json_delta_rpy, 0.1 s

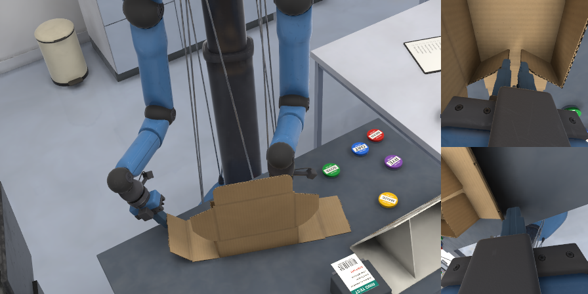R 434 -215 47, 1 44 -90, -2 -90 -44, 0. L 432 146 76, 3 0 -100, -100 3 -3, 15. Base. Camera 1525 112 1412, -72 -8 -69, -1 99 -11

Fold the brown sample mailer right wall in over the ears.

{"right": {"position": {"x": 0.4, "y": 1.7, "z": -2.2}, "grip": 0.01}, "left": {"grip": 0.17}}
